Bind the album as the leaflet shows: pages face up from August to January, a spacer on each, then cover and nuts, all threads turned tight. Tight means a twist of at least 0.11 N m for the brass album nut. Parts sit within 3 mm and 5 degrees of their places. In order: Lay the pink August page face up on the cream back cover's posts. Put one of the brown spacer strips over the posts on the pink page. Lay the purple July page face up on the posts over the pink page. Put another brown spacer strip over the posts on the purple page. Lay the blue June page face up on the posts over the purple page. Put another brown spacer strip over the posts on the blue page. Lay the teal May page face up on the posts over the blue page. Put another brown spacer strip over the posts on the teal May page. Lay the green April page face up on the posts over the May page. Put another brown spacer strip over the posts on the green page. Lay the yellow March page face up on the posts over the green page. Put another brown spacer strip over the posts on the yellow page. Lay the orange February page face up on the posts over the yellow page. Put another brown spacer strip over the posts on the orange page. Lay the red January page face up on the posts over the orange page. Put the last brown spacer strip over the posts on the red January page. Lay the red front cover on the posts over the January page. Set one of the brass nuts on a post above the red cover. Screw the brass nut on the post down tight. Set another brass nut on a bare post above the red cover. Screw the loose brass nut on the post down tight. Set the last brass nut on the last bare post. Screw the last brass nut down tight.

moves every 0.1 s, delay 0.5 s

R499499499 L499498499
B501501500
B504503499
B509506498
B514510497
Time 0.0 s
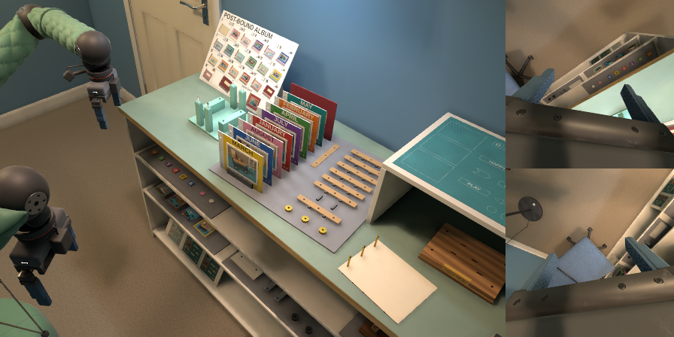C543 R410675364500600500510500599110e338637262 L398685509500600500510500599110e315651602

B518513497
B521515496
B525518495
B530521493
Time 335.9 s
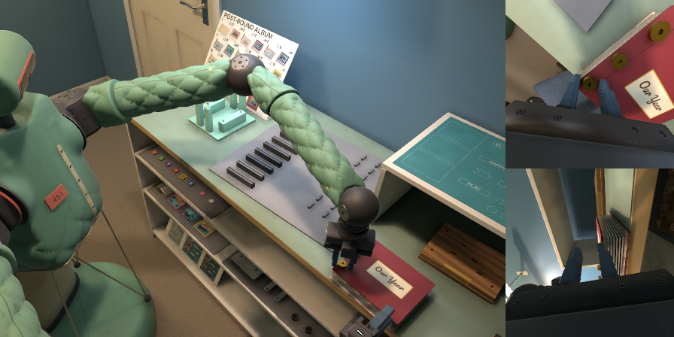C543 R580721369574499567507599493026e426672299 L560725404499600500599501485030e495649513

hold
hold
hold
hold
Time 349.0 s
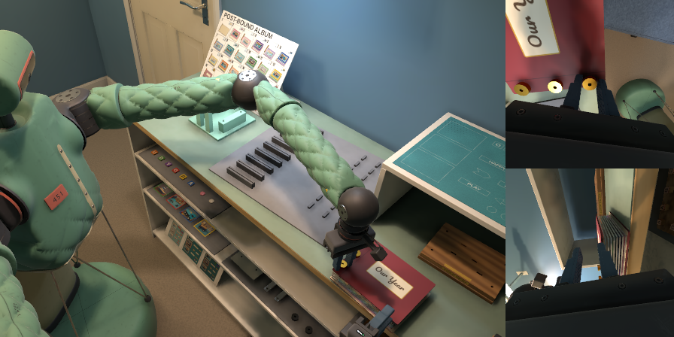C543 R580722369574499567507599493026e426672299 L559726404499600500406499465021e499664516

L499498501499527500500e501507492
L499498501499534500500
L499498501500534500500
L499498501500527500500
L499498501499519500500
L499498501499514500500
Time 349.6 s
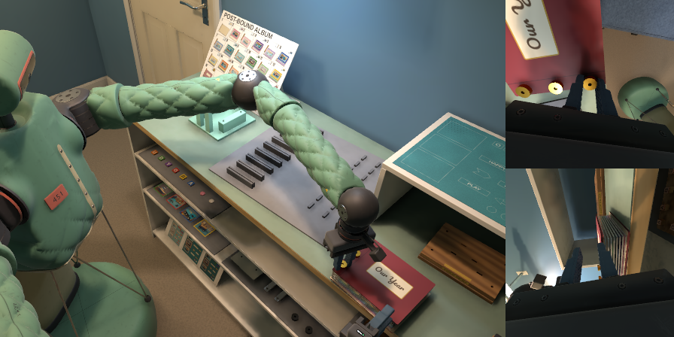C543 R580721369574499567507599493026e426672299 L559726404499600500404499472021e499664516

L499498501500514500500
L499498501500514500500
L499498501500514500500
L499498501500514500500
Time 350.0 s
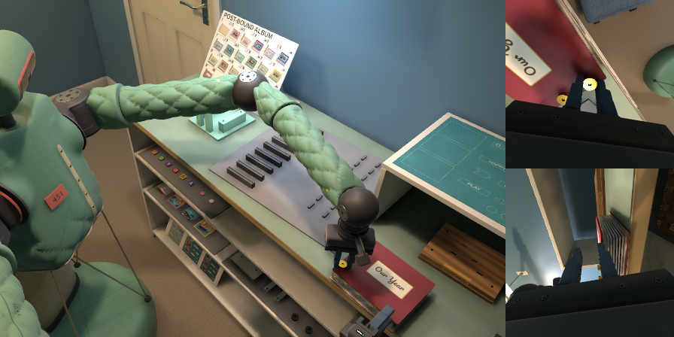C543 R580722369575499567507599493026e426671299 L559726404499600500402499517021e499665516

L499498501500514500500
L499497501500514500500
L499497501500514500500
L499498501499513500500
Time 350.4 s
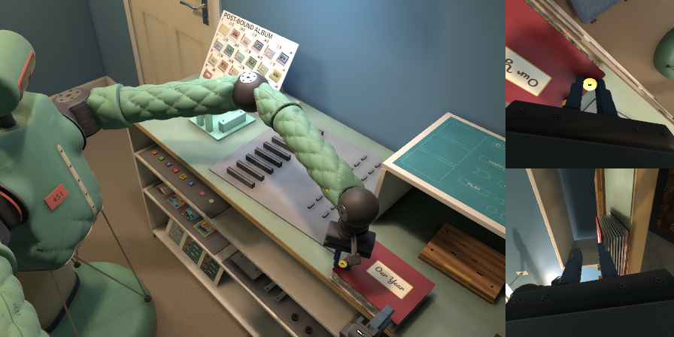C543 R580721369575499567507599493026e426671299 L560726404499600500407499537021e500666516

L499498501499514500500
L499497501500514500500
L499497501500514500500
L499498501500514500500
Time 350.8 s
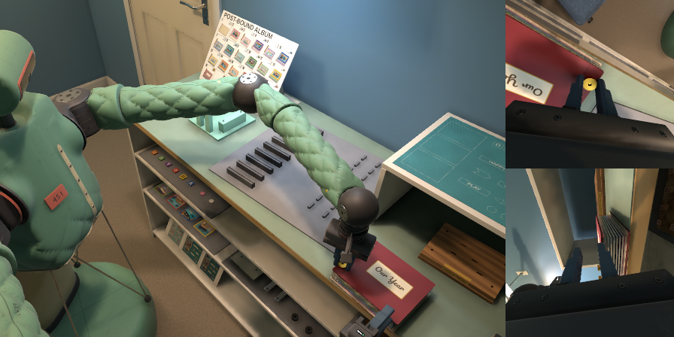C543 R580722369574499567507599493026e426671299 L560726404499600500417499556021e500667516

L499497502500513500500
L499497502500513500500
L499497501500514500500
L498497501500515500500
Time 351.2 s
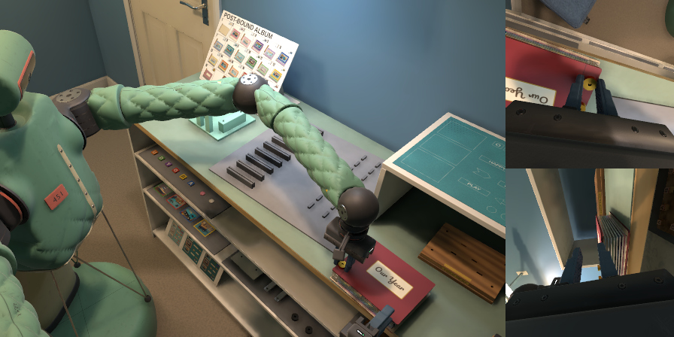C543 R580721369575499567507599493026e426671299 L560726404499600500430499571021e500667517

L498498501500514500500
L499498501500514500500
L499497501500514500500
L499497501499511500500
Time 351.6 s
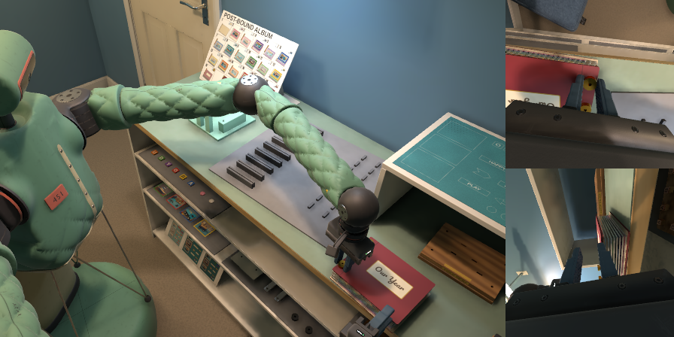C543 R580721369574499567507599493026e426671299 L560726404499600500445499583021e500668517

L499498501499507500500
L499498501500505500500
L499498501500505500500
L499498501500504500500
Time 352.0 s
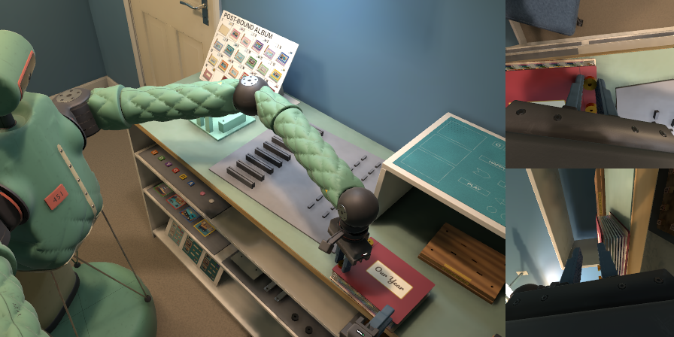C543 R580721369575499567507599493026e426671299 L559726404499600500463499593021e500669517

L499498501500505500500
L499498501500508500500
L499498501500512500500
L499498501500514500500e500505491
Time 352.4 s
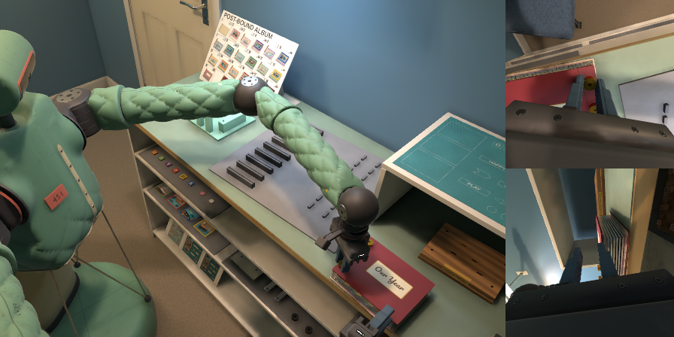C543 R580721369575499567507599493026e426671299 L559726404499600500475500597020e500669517

L499498501500514500500
L499498501500510500500
L499498501500507500500
L499498501500506500500
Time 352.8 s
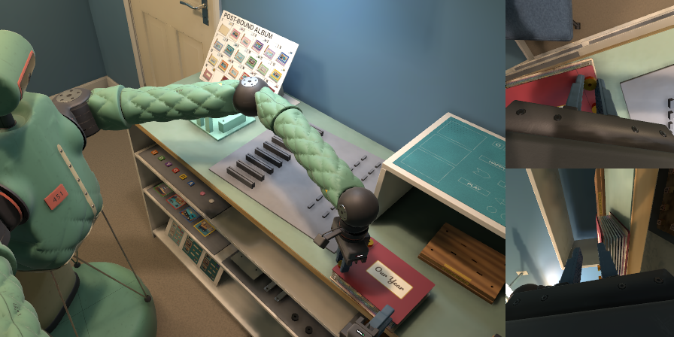C543 R580721369575499567507599493026e426671299 L559726404499600500483500599020e500670517

L499498501500505500500
L499498501500505500500
L499498501500505500500
L499498501500506500500
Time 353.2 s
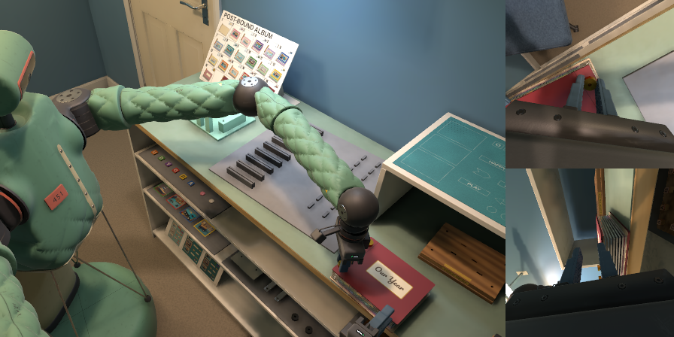C543 R580722369575499567507599493026e426672299 L559726404499600500500500600019e500669517

L499498501500505500500
L499498501499505500500
L499498501500499500500
hold
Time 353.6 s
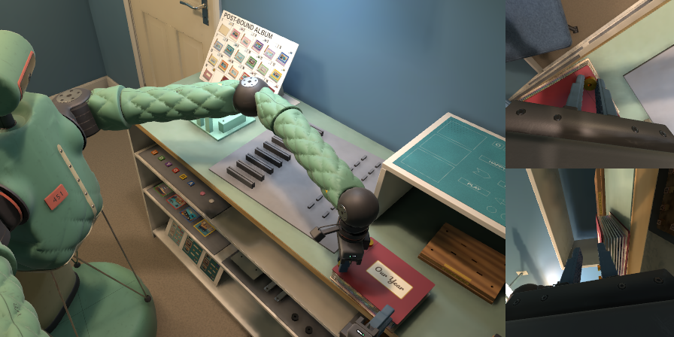C543 R580721369575499567507599493026e426672299 L559726404499600500507500600019e500670517

hold
hold
hold
L499498501500505500500
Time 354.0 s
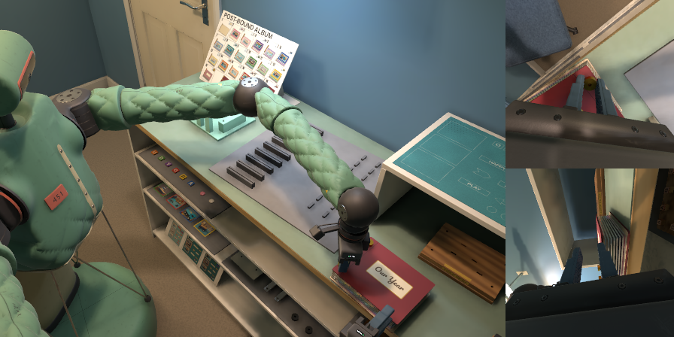C543 R580721369575499567507599493026e426672299 L559726404499600500513500599020e500670517

L499498501500510500500
L499498501500513500500
L499498501500497500500
hold
hold
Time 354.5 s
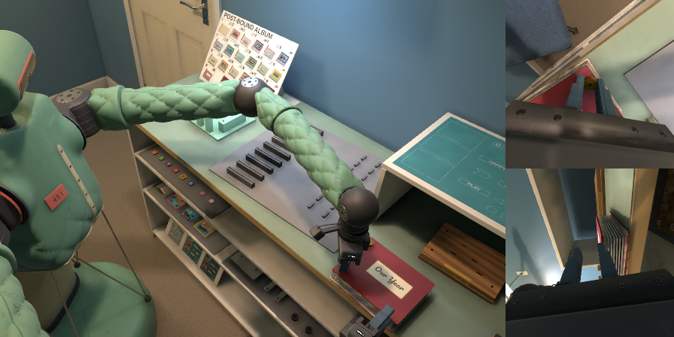C543 R580721369575499567507599493026e426672299 L559726404499600501512500599019e500670516

hold
hold
L499498501500500500517
hold
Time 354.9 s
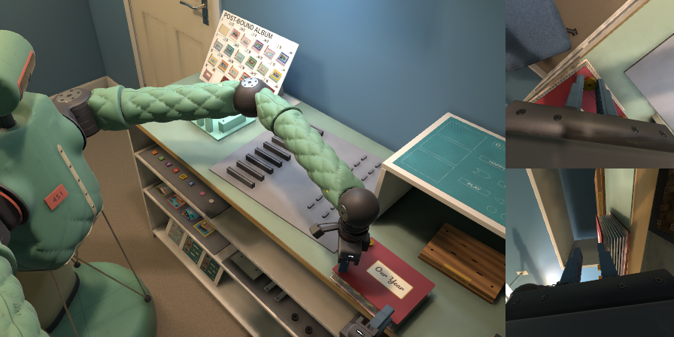C543 R580721369575499567507599493026e426672299 L559726404499600501514499599020e500670516

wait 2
R498497500 L499496501
R495496498 L499490501
R490494493 L498479503
R483492486 L494465508
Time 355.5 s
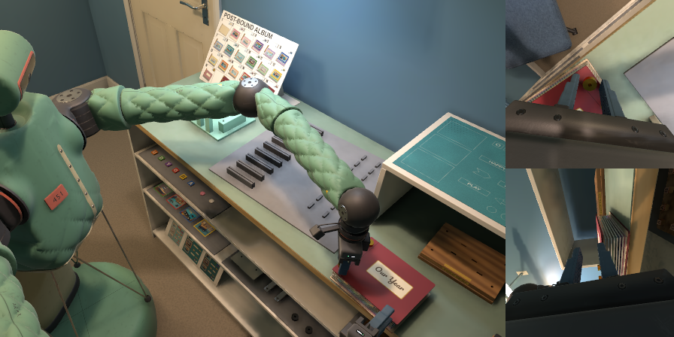C543 R580721369575499567507599493026e426672299 L559726404499600501514499599037e500670516

R477490481 L488460518
R476489480 L479468532
R479490483 L473476544
R485493489 L471481549
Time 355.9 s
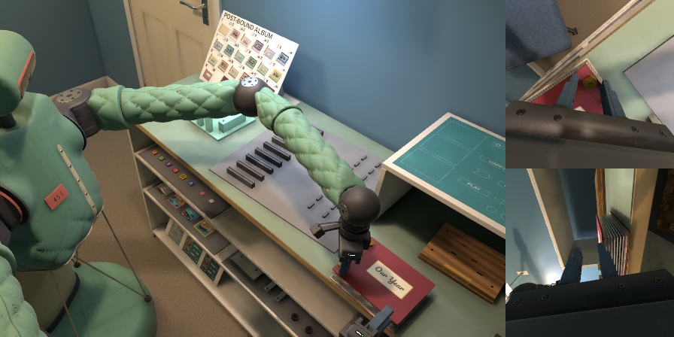C543 R579721368575499567507599493026e425671298 L559724404499600501514499599037e500669516

R491495493 L471482549e492494547
L470483548
L469483547
R499499500 L469482547
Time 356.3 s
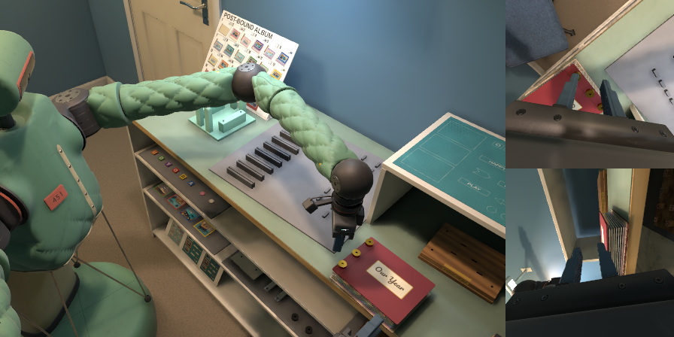C543 R570717361575499567508599493026e417668292 L553710413499600501514499599037e499663525

L469482548
L471483546
L475485540e485498535
L482489528
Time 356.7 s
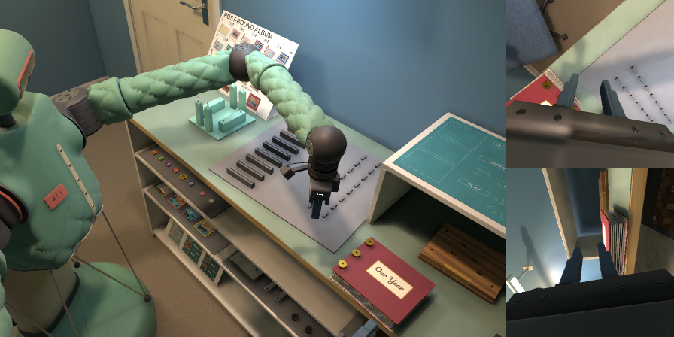C543 R567716358575499567507599493026e412667290 L542703433500600501514500599037e495659548

L489493517
hold
hold
L499499501
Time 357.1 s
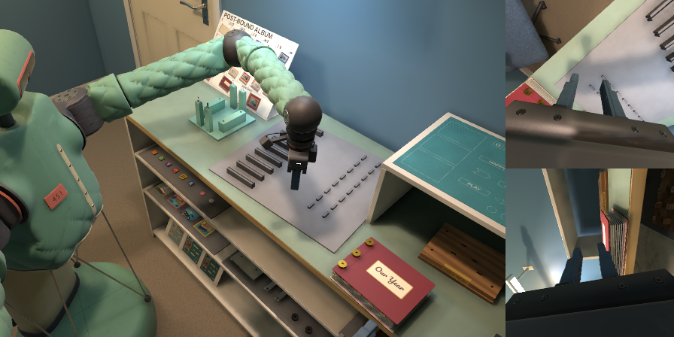C543 R567716358575499567507599493026e412667289 L530696452500600500514500599037e489657568

hold
hold
hold
hold
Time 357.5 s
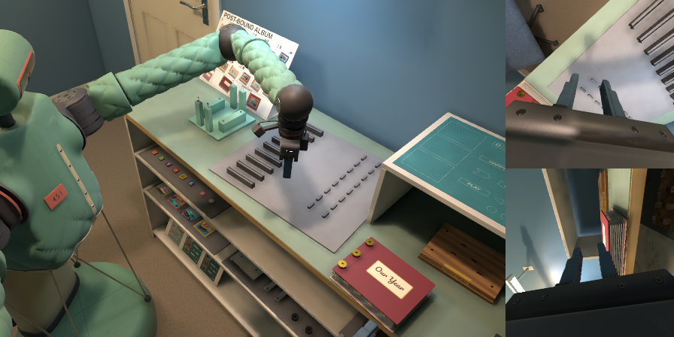C543 R567716358575499567507599493026e412667290 L527694458499600501514499599037e485656576

R499498500
hold
hold
hold
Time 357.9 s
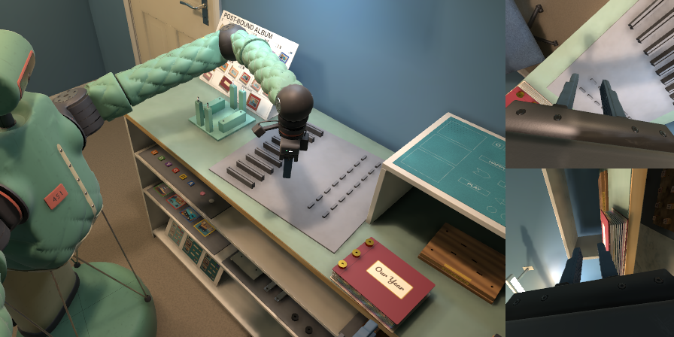C543 R567716358575499567507599493026e412667290 L527694458499600501514499599037e485656576

hold
hold
hold
hold
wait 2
